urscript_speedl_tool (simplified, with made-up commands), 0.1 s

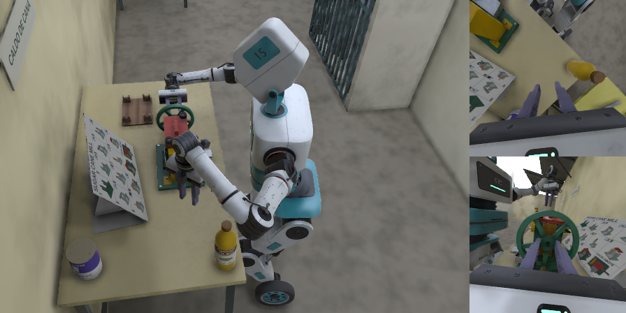R -214 1307 1435, 16 1 -99, -99 -1 -16, 37. L -107 1165 881, 0 100 0, 86 0 -51, 39. Base. Camera 2251, 3 73 68, 100 -4 0

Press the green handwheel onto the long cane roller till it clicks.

right: speedl(in_tool([-0.003, 0.002, 0.027, 0.00, 0.00, 0.00]), a=5)
right: rq_move(197)
left: speedl(in_tool([0.000, 0.000, 0.000, 0.00, 0.00, 0.00]), a=5)
left: rq_move(178)
set_base([0.000, 0.000, 0.00])
